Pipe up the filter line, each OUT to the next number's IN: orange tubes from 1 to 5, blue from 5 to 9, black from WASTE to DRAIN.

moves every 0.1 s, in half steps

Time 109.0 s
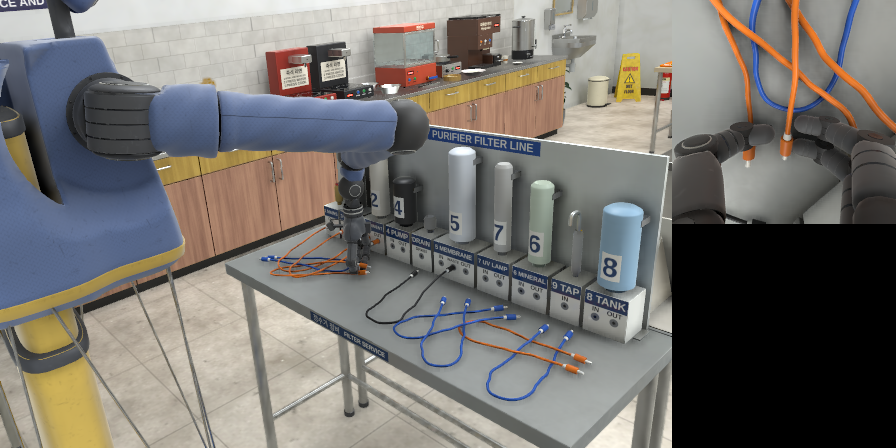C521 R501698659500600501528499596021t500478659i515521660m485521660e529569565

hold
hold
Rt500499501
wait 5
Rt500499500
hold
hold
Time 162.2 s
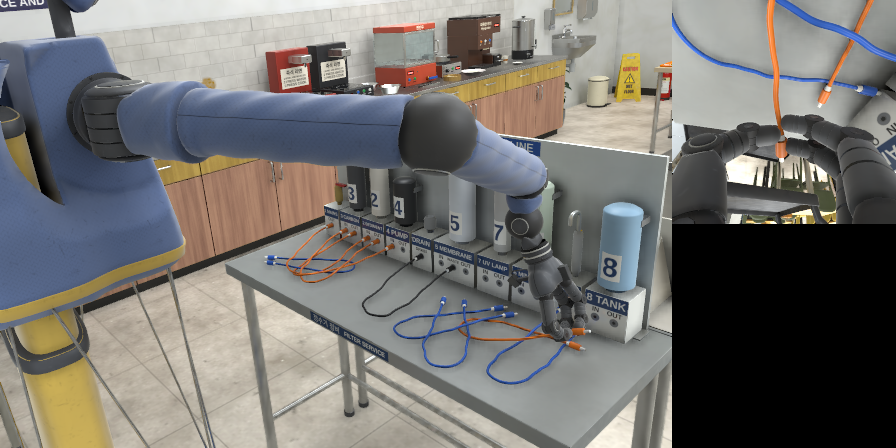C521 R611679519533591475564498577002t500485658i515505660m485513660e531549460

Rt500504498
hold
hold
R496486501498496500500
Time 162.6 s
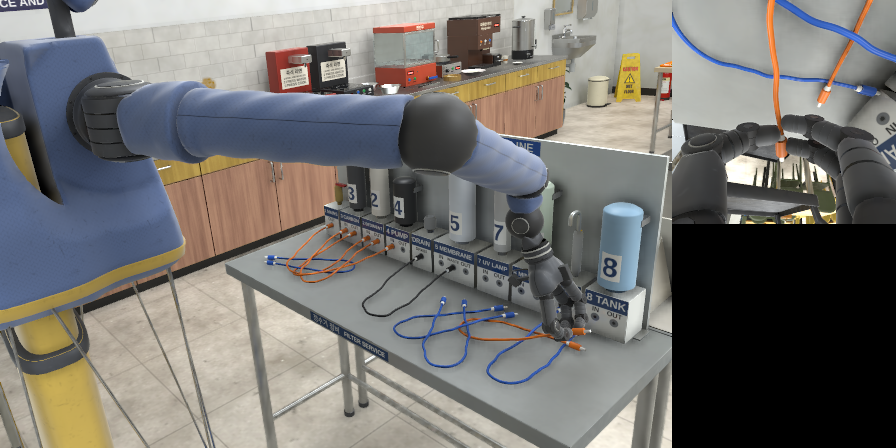C521 R611679519532591475563499578002t500484659i515506660m485513660e530549460

R494470501498490498500
R492448502497482495500
R488428501496474493500
R486404501494464489500
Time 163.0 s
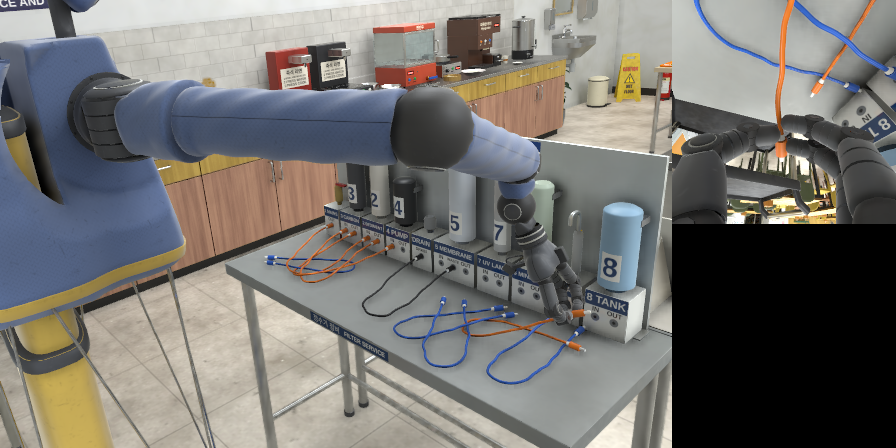C521 R610666519540589479549498587002t500484659i515506660m485513660e527546453

R484386501493458487500i500495498e464470428
R485374505493456485500t500506497i500495497m500495498e457468425
R486368509495456485500i500494497e453478422
R487368515495458487500t500507496i500493496m500494497e452482430
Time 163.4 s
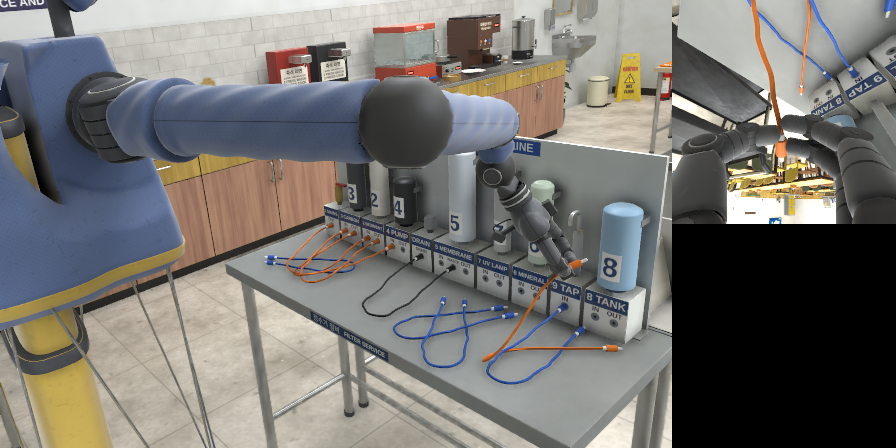C521 R607639521555583492517499598002t500484659i515505661m485512660e517539435

R488368521497464486500t500508496m500494497
R488370529499470488500t500509495i500492495m500493496
R489370533500474490500m500493497
R490372537499480494500
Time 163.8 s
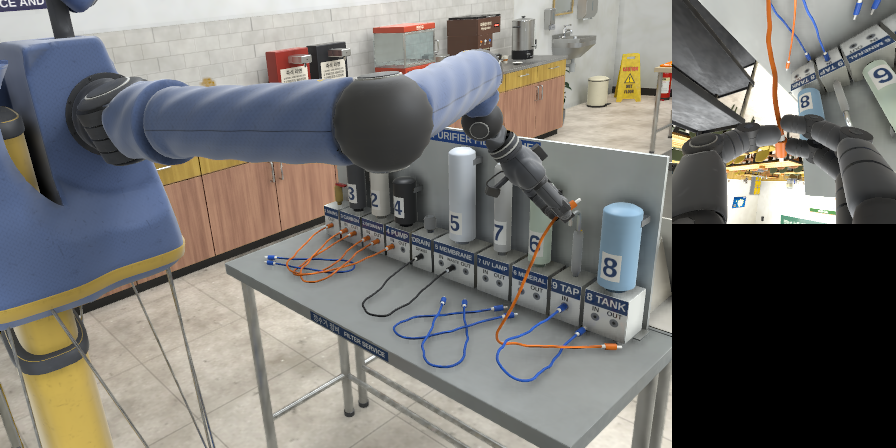C521 R605610528562578505494499600001t500485658i515505660m485512660e510536425

R491372543499484496500e501468506
R492372549501488496500i500492496
R492374549500490498500
R492376547500490500500
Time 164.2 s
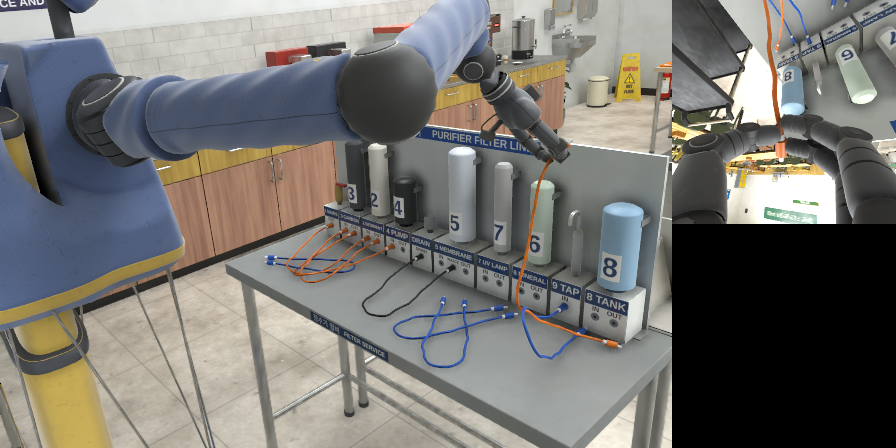C521 R604583538563577511484499599001t500485658i515505661m485512660e512528429

R492376549500492500500e517454533
R487376554500490500500t500509495e519448541
R480380561500488500500e517446543
R468392570498488500500e511434541
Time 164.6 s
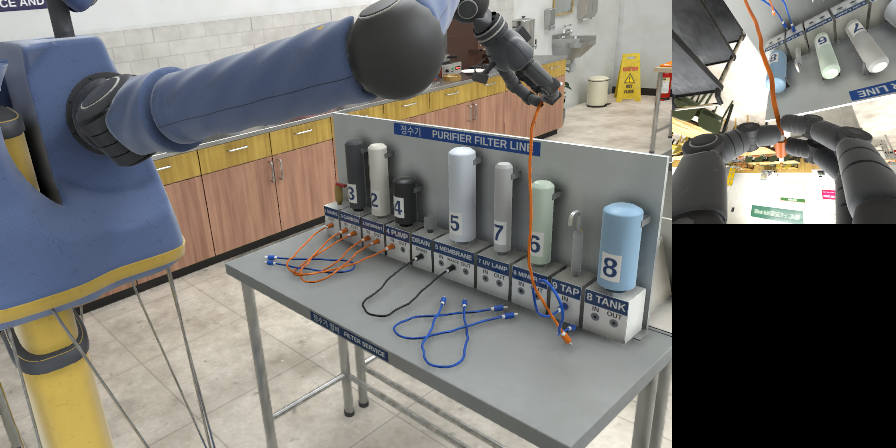C521 R602557551562577516476498597001t500485658i515505661m485512660e516517437

R456404581498486498500e507426543
R442424592500484500500e508438545
R432446601500484500500e510450547
R426468602500484500500e504444546
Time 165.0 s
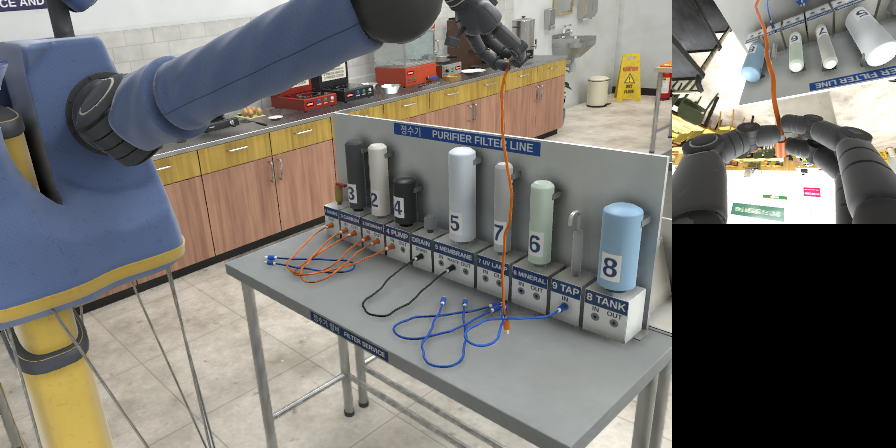C521 R591543569560576522466499594001t500485658i515505661m485512660e518501449

R421482601500484500500e490424541
R417490600500484500500e476404542
R416492602500484502500e476406548
R414494602500482502500e489436554
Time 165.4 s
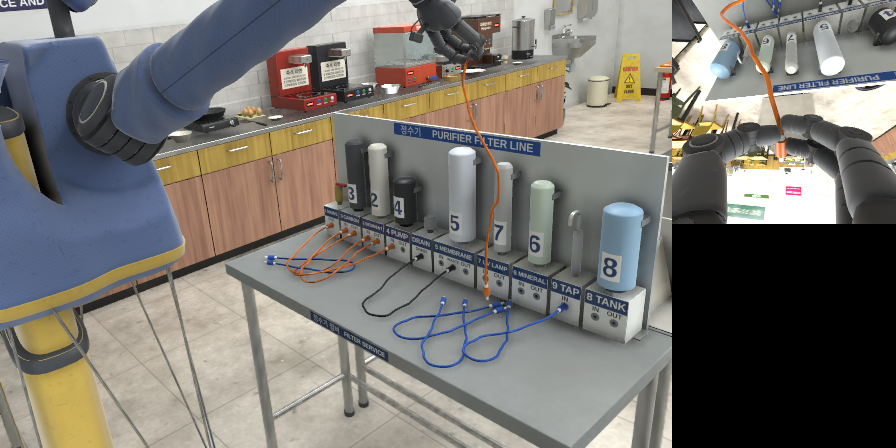C521 R571541594557576530454500589001t500485658i515505661m485512660e514480461

R416496604500482502500e504464558
R419498601500482502500e509474561
R423498598502484502500e507476562
R424494592502486502500e505480562
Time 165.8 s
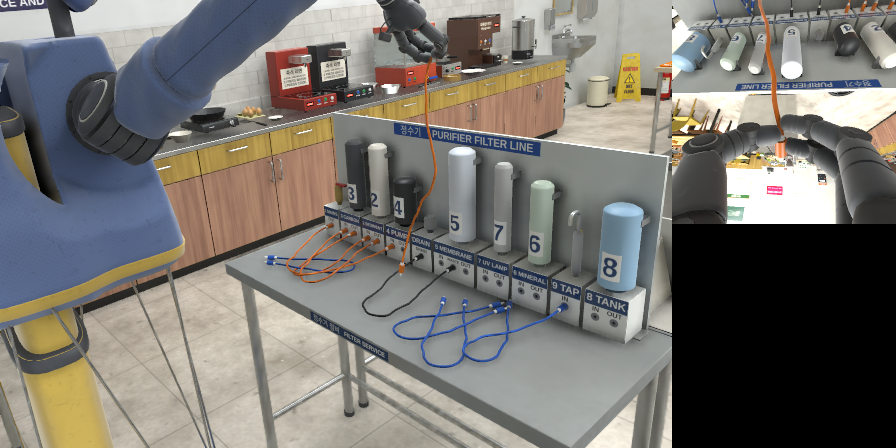C521 R554540617553577537444499583001t500485658i515505661m485512660e514470477

R426494585500486502500e507484560
R433496578500486500500e505486554
R440496572500486500500e503488551
R446496563500488500500t500508496i500493496e503492544
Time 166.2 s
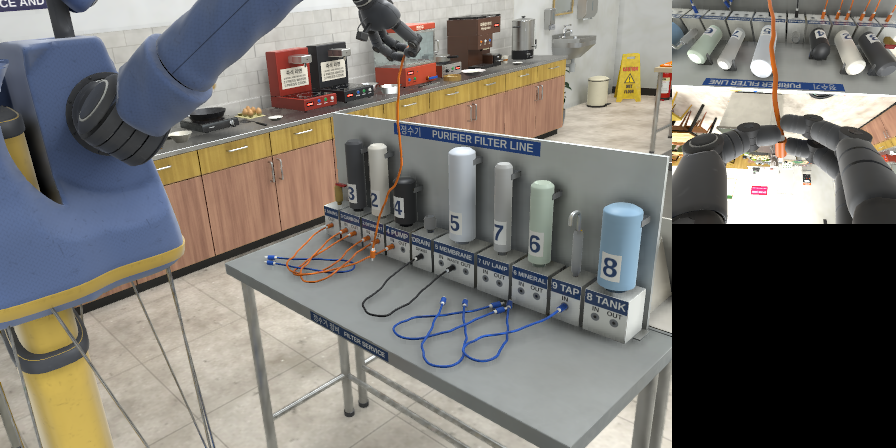C521 R540540634549577541436500577001t500485658i515505661m485512660e513464492

R453494555502490500500t500507496i500494496m500494497e503494540
R458496550502492502500t500506497i500494497m500495498e503496534
R462498543500494502500t500505498i500496498m500497499
R468496533500494500500
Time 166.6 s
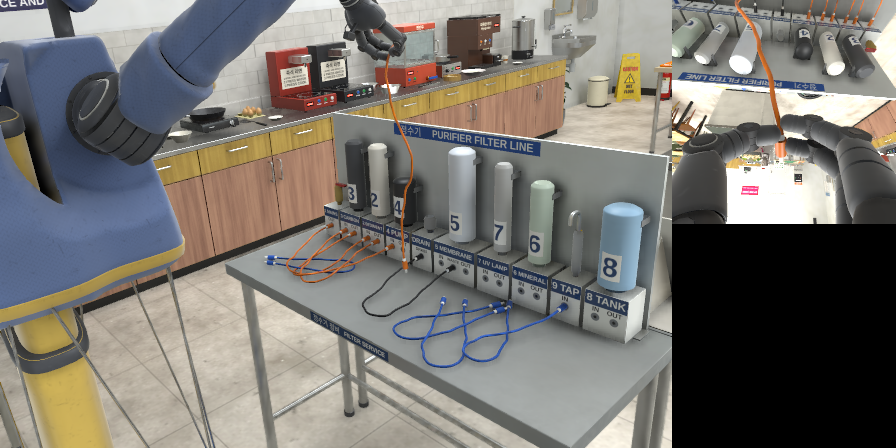C521 R533540643547577544432499574001t500485659i515505661m485512660e513461501

R475496528500494500500
R480496521i500495497m500496498
R486496511502498500500
R490504502
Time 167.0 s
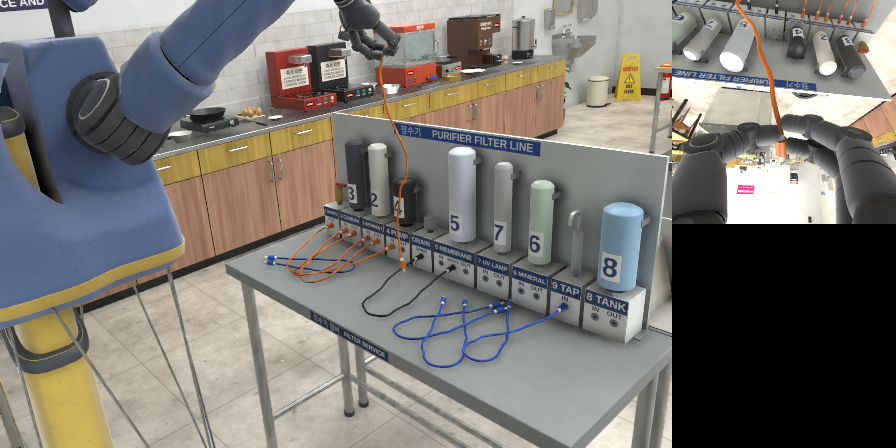C521 R529540648546576546430499572001t500485659i515505661m485512660e513461505

R491514494
R489530486e507512492
R486546481500502500500
R482560473
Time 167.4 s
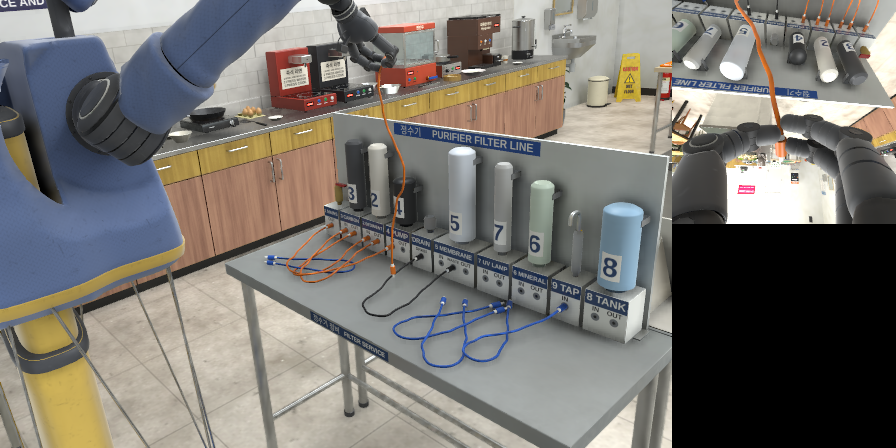C521 R527548644546576546431499572001t500485659i515505661m485512660e514463504

R480578465498502500500
R479594459498504500500e537556490
R476604454e538562488
R477610448497502505500e532558485
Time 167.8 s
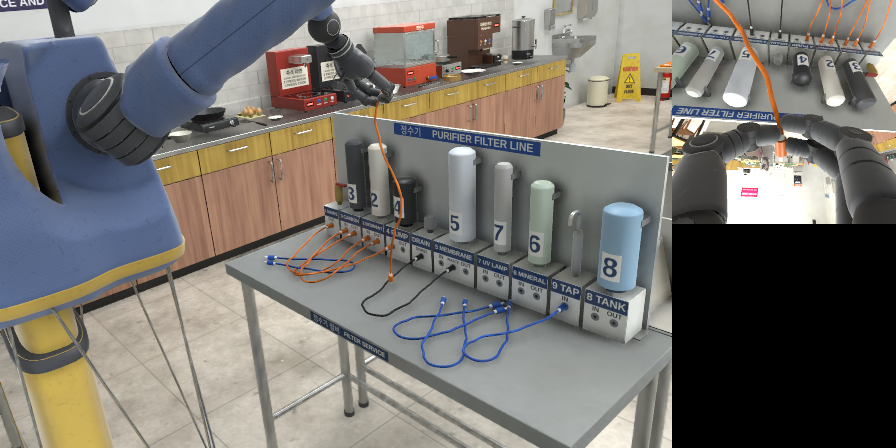C521 R523571634546577544432499574001t500485659i515505661m485512660e521473502

R480612445493504508500e529556484
R482612443490502510500e529560482
R484612442487502515500e530564477
R487610439487502515500t500506497m500495498e529566471
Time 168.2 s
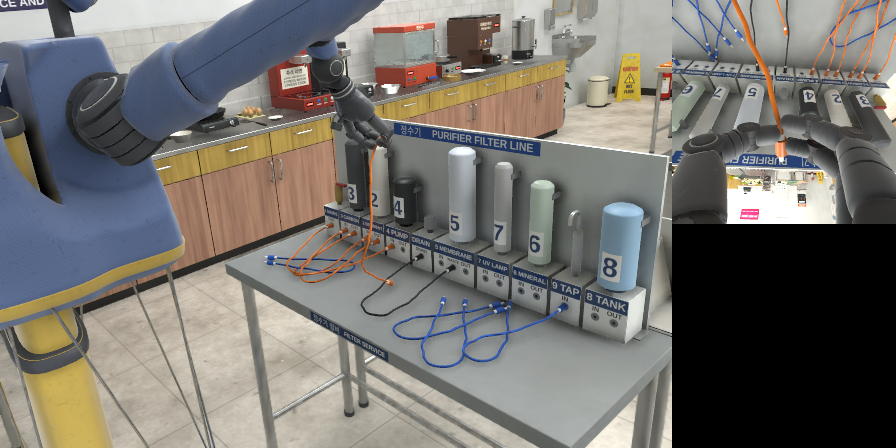C521 R520596621540584537434498575001t500485659i515505661m485512660e527484499

R491610439487500515500t500507496i500494496e526570468
R495612440486500513500t500506497e525572466
R500612443488500511500t500507496e524574468
R506616454491502508500t500505497i500495497m500496498e524580477
